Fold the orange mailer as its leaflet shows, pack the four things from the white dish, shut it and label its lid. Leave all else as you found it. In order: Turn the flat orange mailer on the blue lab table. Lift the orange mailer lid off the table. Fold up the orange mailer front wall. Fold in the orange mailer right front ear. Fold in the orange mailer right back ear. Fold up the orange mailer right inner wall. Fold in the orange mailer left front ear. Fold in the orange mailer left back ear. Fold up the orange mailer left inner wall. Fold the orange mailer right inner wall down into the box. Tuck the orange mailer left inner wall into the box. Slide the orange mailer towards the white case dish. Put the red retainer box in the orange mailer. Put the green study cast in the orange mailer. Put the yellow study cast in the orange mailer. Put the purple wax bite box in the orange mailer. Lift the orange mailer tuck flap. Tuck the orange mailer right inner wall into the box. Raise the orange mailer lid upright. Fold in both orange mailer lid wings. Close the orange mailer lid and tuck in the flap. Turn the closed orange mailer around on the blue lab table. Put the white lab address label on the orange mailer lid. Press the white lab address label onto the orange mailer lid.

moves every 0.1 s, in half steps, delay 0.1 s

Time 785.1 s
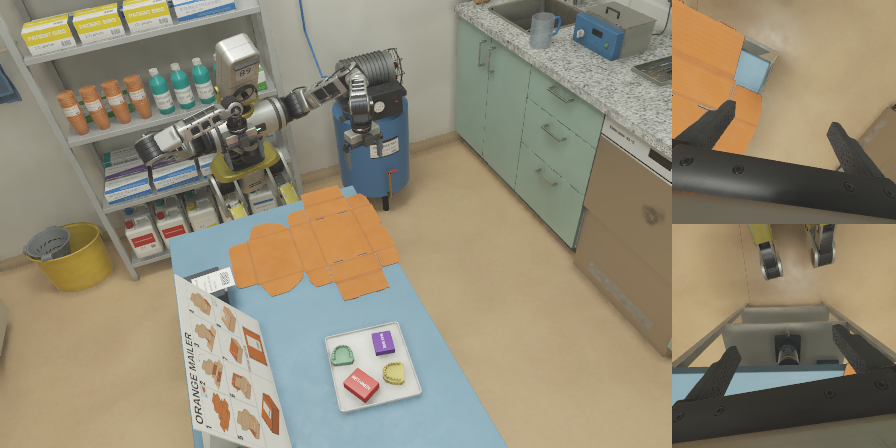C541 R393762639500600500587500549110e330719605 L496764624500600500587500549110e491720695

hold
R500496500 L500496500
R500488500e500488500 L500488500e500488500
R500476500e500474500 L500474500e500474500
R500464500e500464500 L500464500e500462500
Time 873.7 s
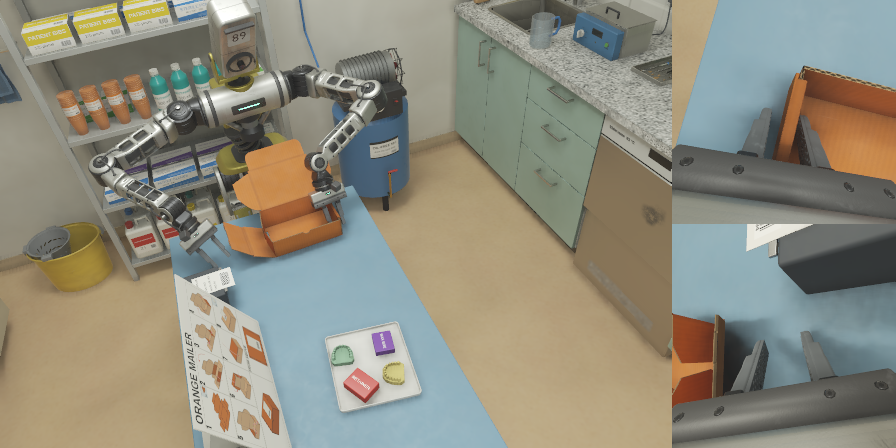C541 R381784539556578470422535448040e292727595 L470788573521590462407506463030e507713641

R516480505
R530456511
R539446514e514484484
R538448512501502502500
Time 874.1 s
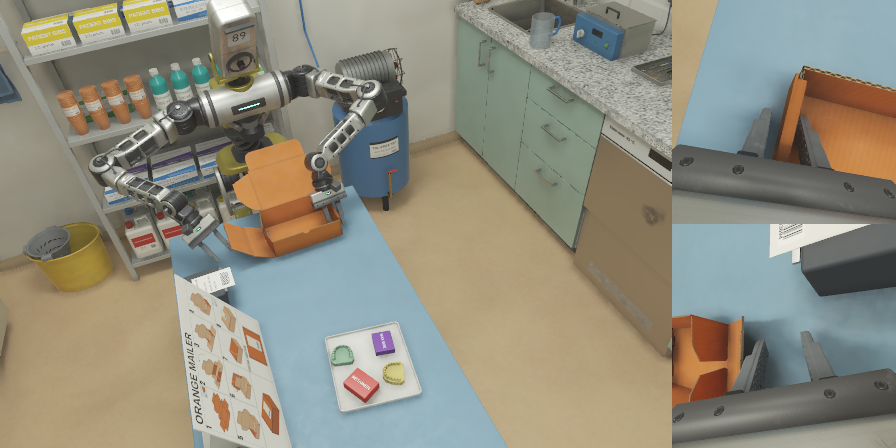C541 R385777541556578470422535448040e293726594 L470788573521590462407506463030e507713641

R539454514500504504500
R539458516500506509500
R545462518500508513500
R548466518497508517500
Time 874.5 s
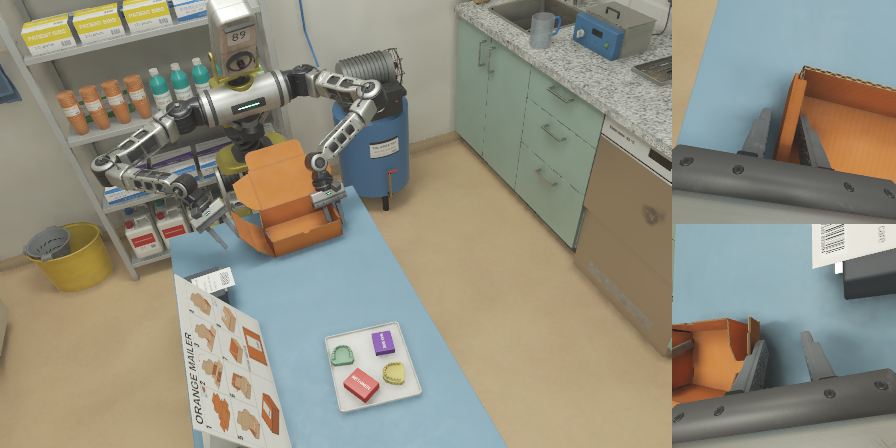C541 R395766545549581468418530451040e300723587 L470788573521590462407506463030e507712641

R548474520497510520500
R550480519497510520500
R553488520497510520500
R554494522497512520500
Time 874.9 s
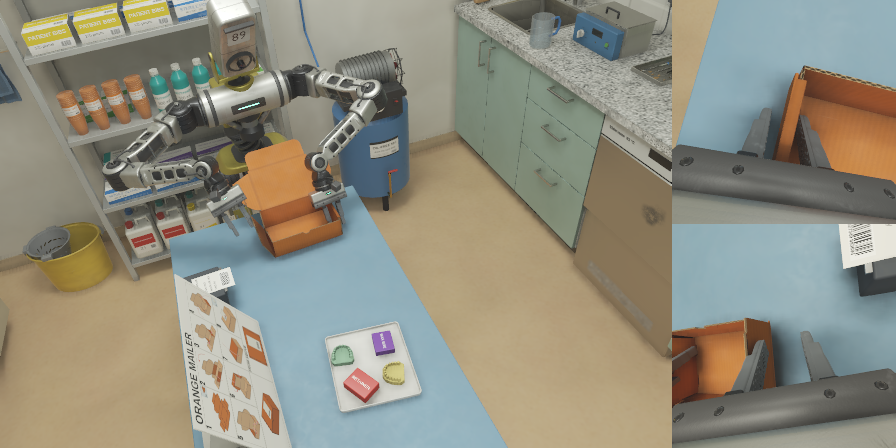C541 R405762549535586462411517457040e315722578 L470788573521590462407506463030e507712641

R554502522495512521500
R554510522495510521500
R548524518495508516500
R539536516496506511500
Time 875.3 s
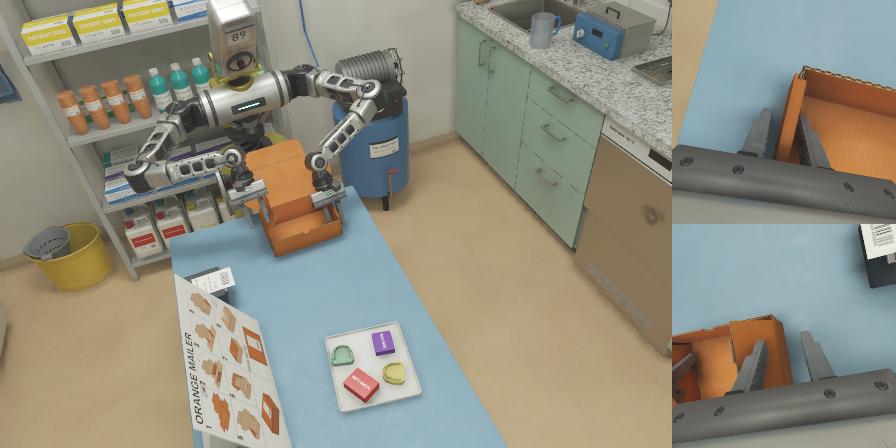C541 R415762554520588457407504463040e330721573 L470788573521590462407506463030e507712641

R525548510
R513556504
R500556500506500504500
R494556496514500506500
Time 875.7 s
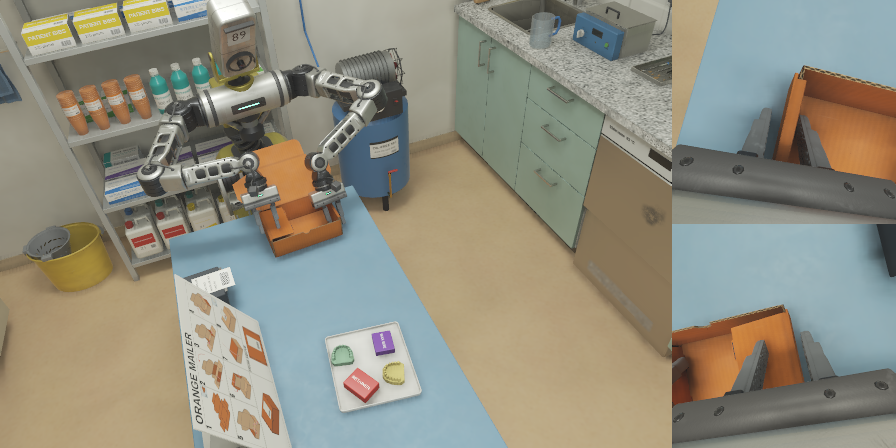C541 R420772556517588456406500465040e339724572 L470788573521590462407506463030e507712641

R492556497520500508500
R492556497522500511500
R494554496520500512500
R496548497515500512500
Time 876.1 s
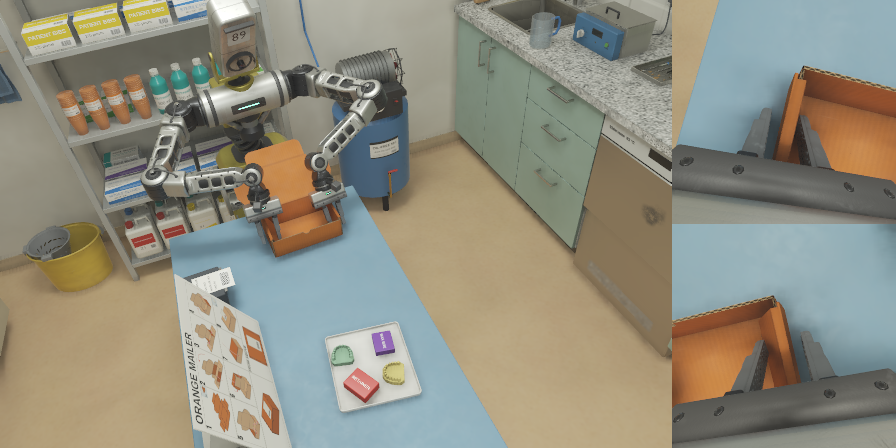C541 R419782555511594468406499466040e340728572 L470788573521590462407506463030e507712641

R499528498508500507500
R499510498
hold
hold
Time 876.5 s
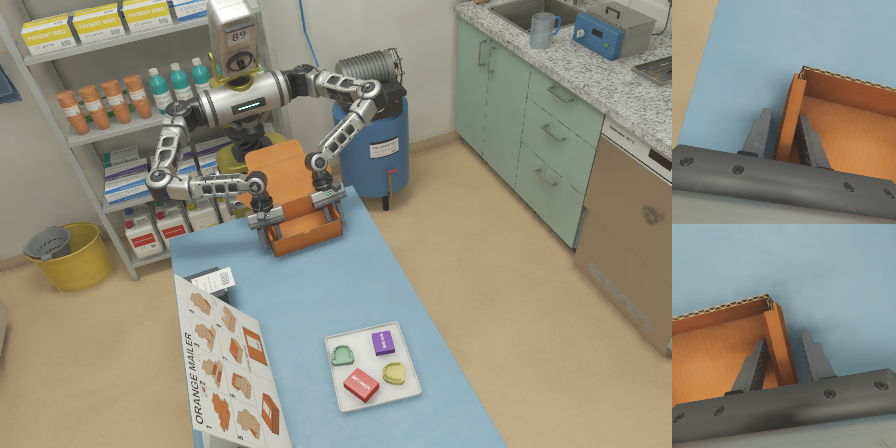C541 R418787555507596473406497466040e343730573 L470788573521590462407506463030e507712641

hold
R499500498499502503470
R498500496498502505500
R497500495498502505500
R496502497498502505500
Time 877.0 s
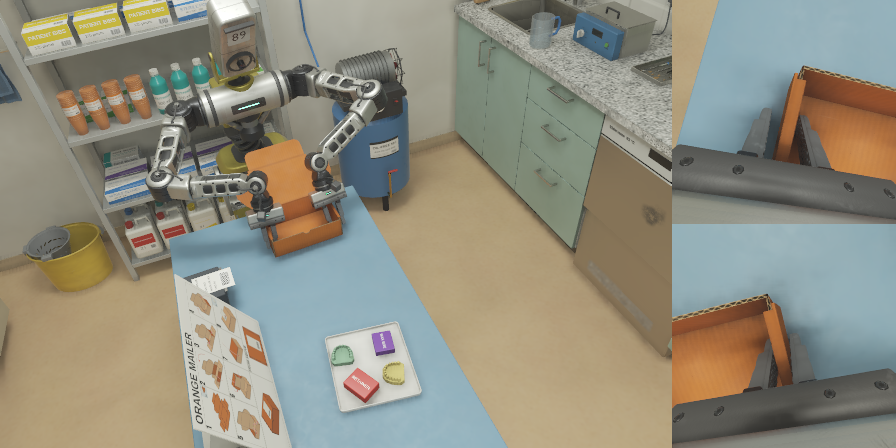C541 R418787555505596472406495466012e343730573 L470788573521590462407506463030e507712641

R495502496497502508500
R495502496497502508500e508492498
R495502496498502505497
hold
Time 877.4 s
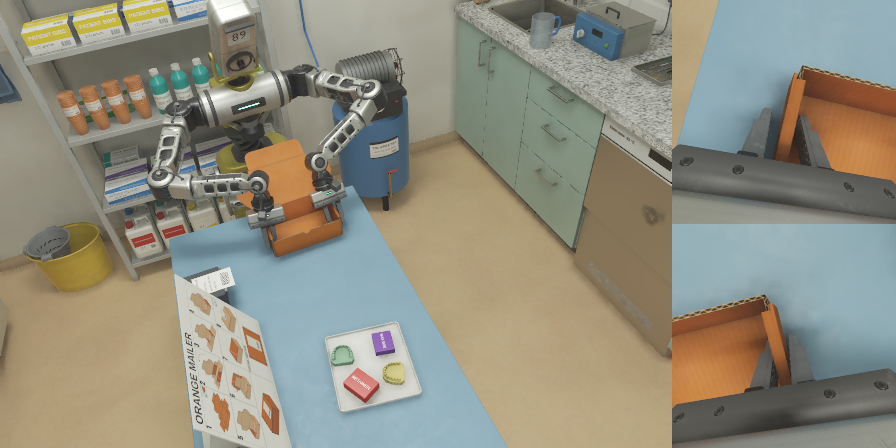C541 R418787555502596471406492467013e344729572 L470788573521590462407506463030e507712641

hold
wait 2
R493502495498504505510
R490504494497504504505
R495506496493500499500
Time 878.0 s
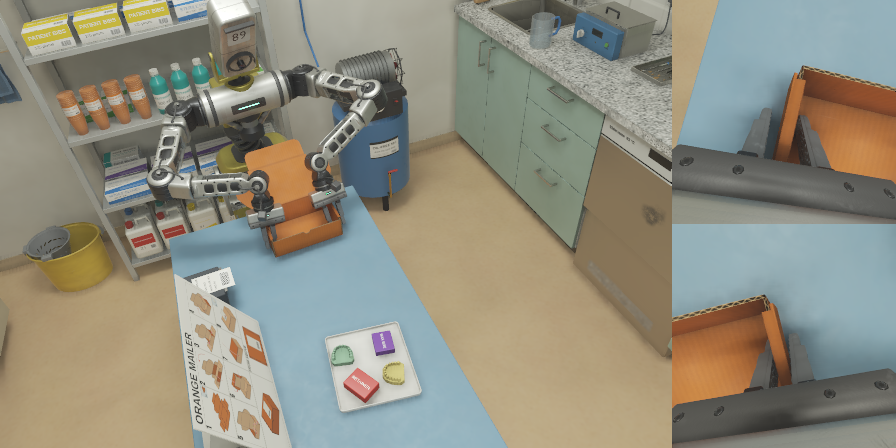C541 R417787555501596471406491468024e344729572 L470788573521590462407506463030e507712641

R498510496487500496500
R495512496484500495500 L505524504493500495500
R495514498483500493500
R495516498483500493500
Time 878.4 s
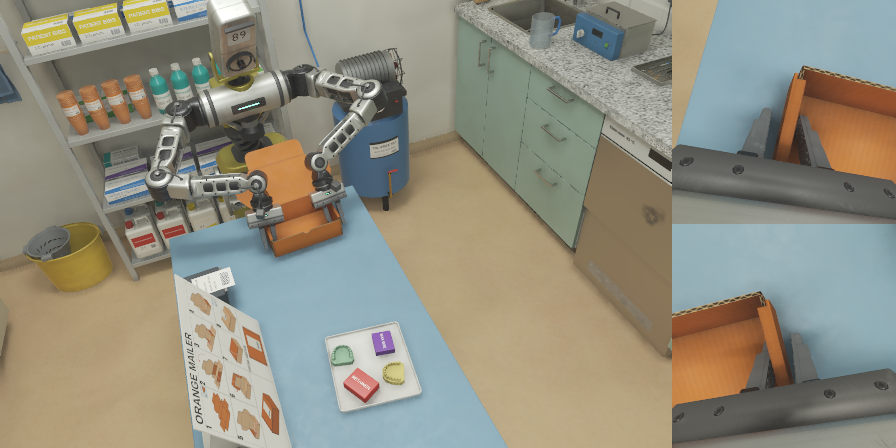C541 R417788554506592462406493468019e341730573 L470788573521590461407506463030e507712641

R495520498484500495500
R494524501487500497500
hold
hold
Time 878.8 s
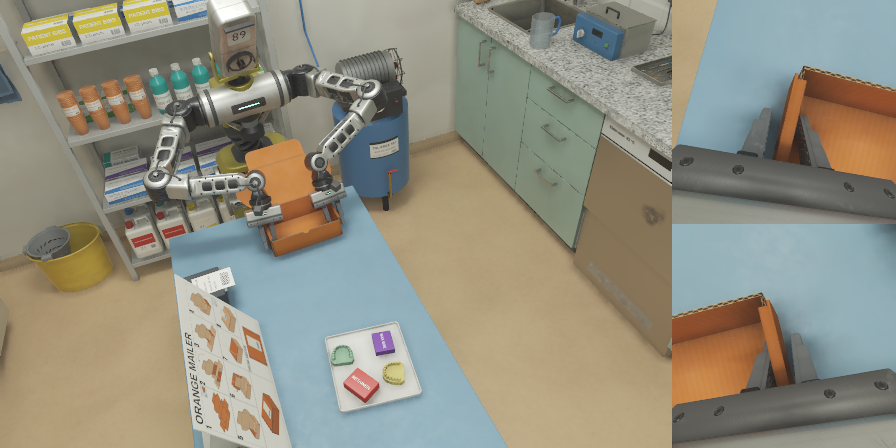C541 R417787554509589456405494469019e341730573 L470788573521590461407506463030e507712641

hold
hold
hold
hold
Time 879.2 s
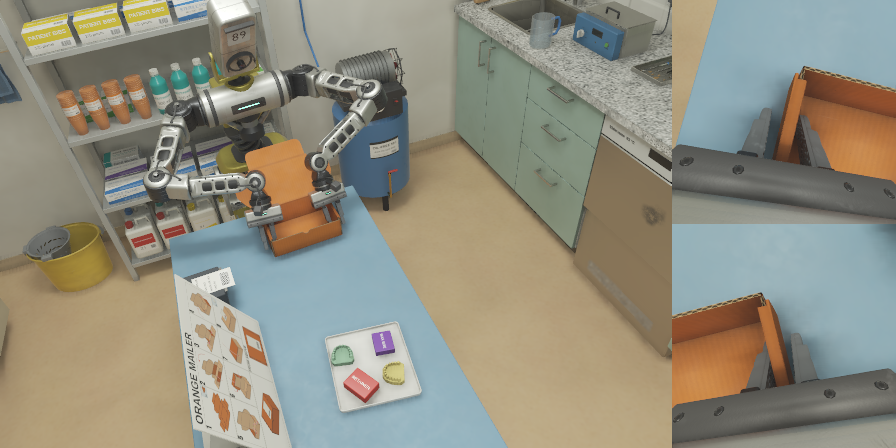C541 R417787554509590456405494469018e341731573 L470788573521590461407505463030e507712641

R496520505494496496495 L502518504492502497495
R498514505495494494500 L499514503489502501500
R502508504495494491500 L500508500490502503495
R503504501495494489496 L500504500490502503500
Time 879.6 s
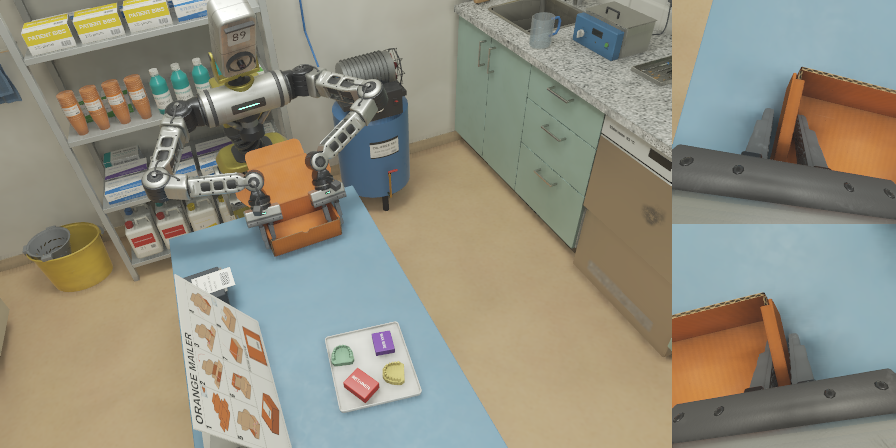C541 R418787555512590458406498467014e339731573 L468787574517590460406502465022e508713643

R500504500 L503504501491502500495
R500504500494496496497 L503506501
R497506499 L504508500495500498495
hold
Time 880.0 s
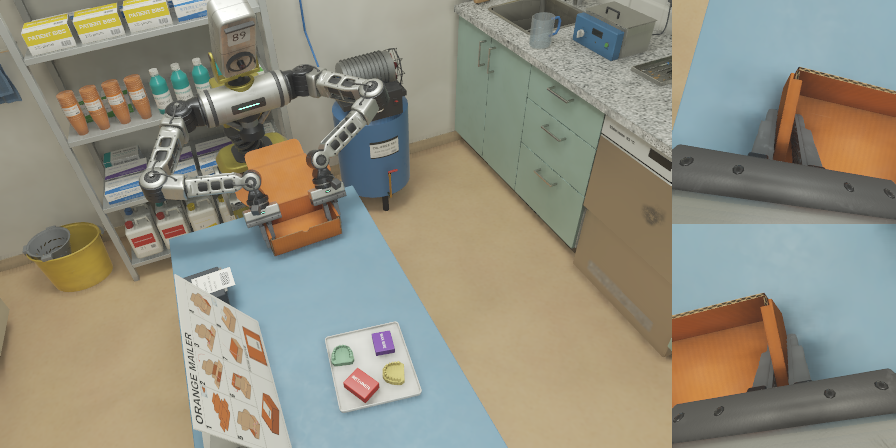C541 R418787555516589458406500466010e337731573 L468787574515589458406500465017e509713644

hold
hold
R499506498 L504508500498502496495
R499492498 L504494500
R497476499 L503478501
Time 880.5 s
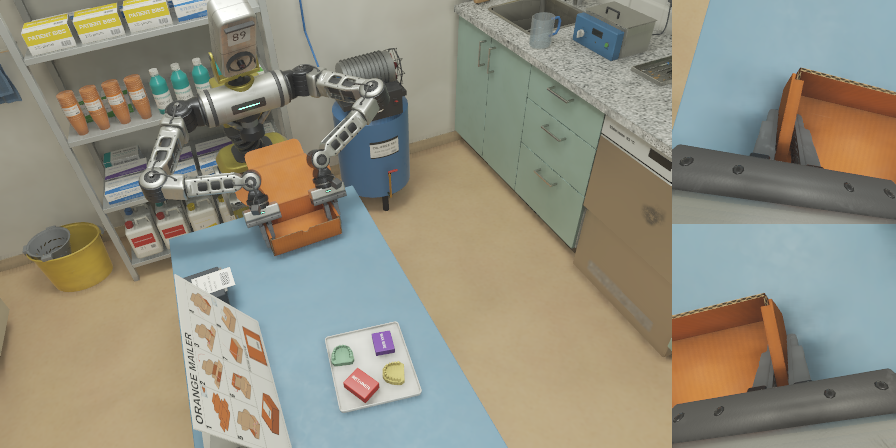C541 R418787555516589457406500465009e337731573 L468787574515589457406499465015e509713644

R496458500 L499460503
R494448501 L494450505499498498496e499470503
R485446501500496500500 L485448510499496498500e495466498
R479450502500494500500 L473450514499494498497
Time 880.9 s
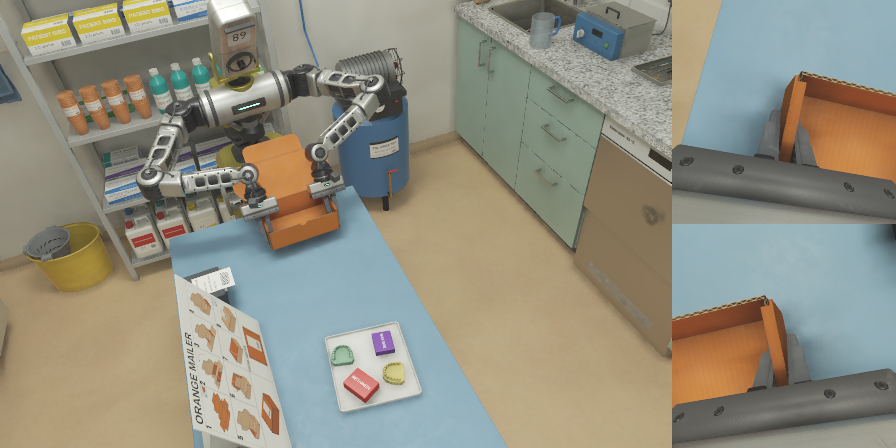C541 R417779555516588456406500465009e336727573 L468779574516589456406499465009e509709645

R484468504 L480468510
R495490503502498499500
hold
hold
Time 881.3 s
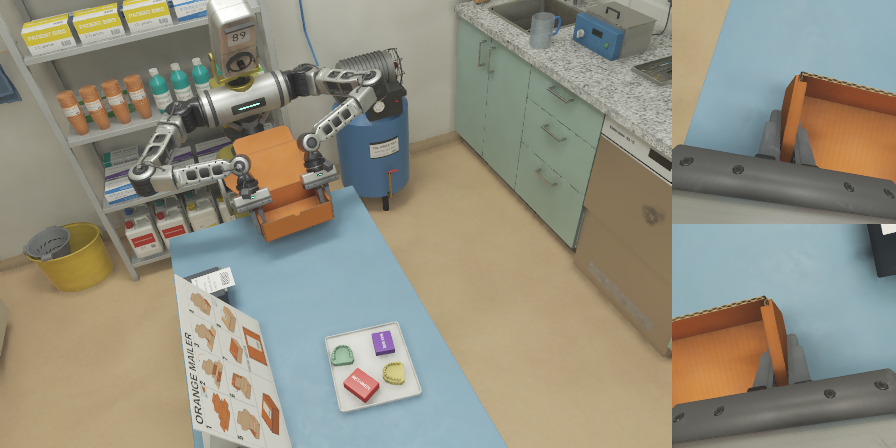C541 R414772555518588456408500462009e332724573 L464772576517588456407500462009e508705645

hold
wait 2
R499502503 L499500503
hold
L500500500
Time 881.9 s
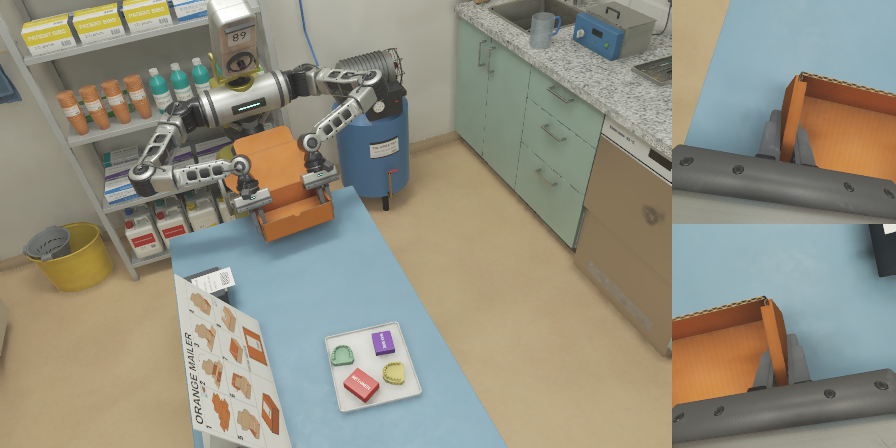C541 R414772556518588457408500462009e332724573 L464772577518588457407500462009e508705645

R500500500
hold
B499500502
B498500508
B496500517
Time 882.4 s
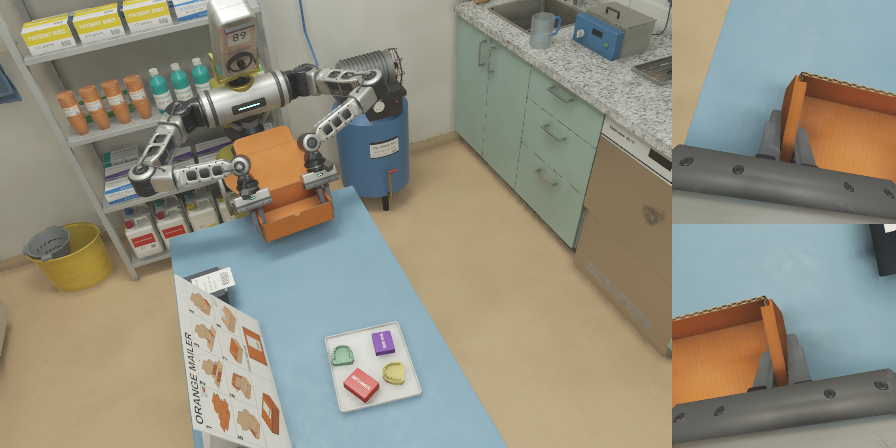C541 R414772556518588457408500462009e332724573 L464772577518588457407500462009e508705645

B494500527
R501500502 L501500502500498500500 B492500535
B490500543
R503500501 L501500502 B488499551
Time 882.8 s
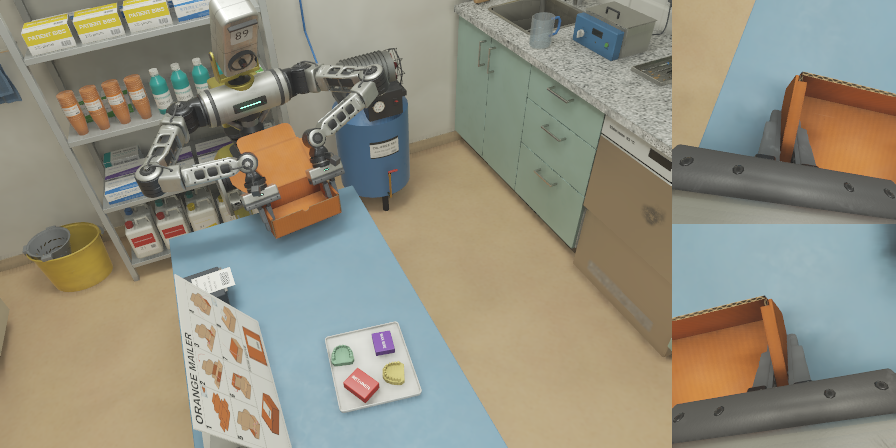C541 R422772560521588458411500455009e339724571 L471772584521588458411500455009e510705656

B486499558
L501500502 B485499564
B484499569
B483499574
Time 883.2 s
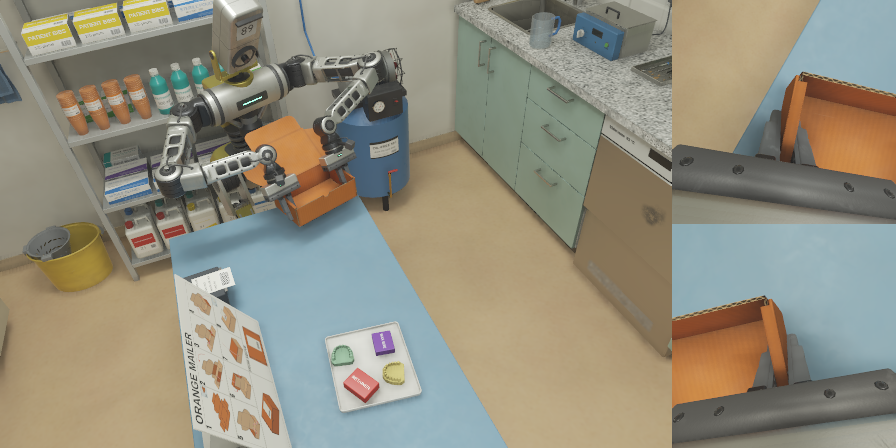C541 R439772572528588463420500440009e355724568 L483772604528588462420500440009e509705681

B483499578
B482498580
B481498582
B481499582
